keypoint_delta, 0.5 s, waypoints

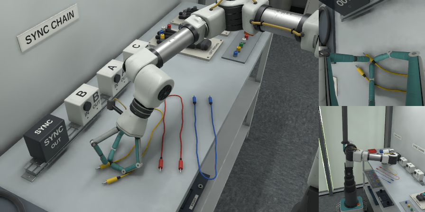R -151 725 592, -49 83 -26, 74 55 39, 15, tips 0 -13 167, 12 6 167, -12 6 167. Base. Camera 714, 0 64 77, 100 0 0

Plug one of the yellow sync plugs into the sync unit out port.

R500501500507504503494495496t500504500i496498500m504498500 B500500500
